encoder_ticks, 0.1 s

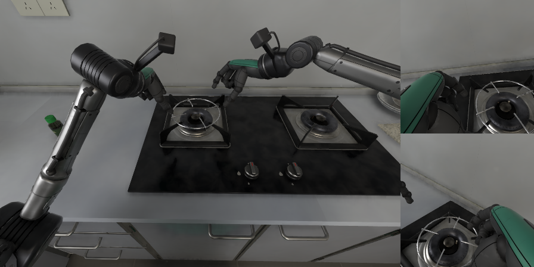R joints 95 49 -81 96 90 -42 34, 602 -60 160, -6 51 -85, 93 33 13, 47, tips 15 5 124, 15 89 125, 6 44 74, -10 40 66, -21 39 60. L joints 47 22 -26 121 17 -96 64, 563 94 164, 26 -36 -89, -93 -34 -13, 44, tips 15 -6 125, 15 -88 126, 6 -44 74, -10 -40 66, -21 -39 59. Torso joints 192. Base. Head 0 35. Camera 170 0 432, 70 0 -71, 0 -100 0
3125,2610,1130,3146,3077,1568,2434,47,15,5,124,15,89,125,6,44,74,-10,40,66,-21,39,60,2588,2301,1747,3430,2242,961,2774,44,15,-6,125,15,-88,126,6,-44,74,-10,-40,66,-21,-39,59,192,0,0,2048,2048,2442

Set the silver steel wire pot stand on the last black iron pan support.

3136,2676,1147,3234,3081,1541,2467,69,15,-12,123,15,105,124,6,44,74,-10,40,66,-21,40,60,2576,2323,1782,3507,2276,896,2770,67,15,11,123,15,-105,124,6,-43,74,-10,-40,66,-21,-39,59,192,0,0,2048,2048,2441
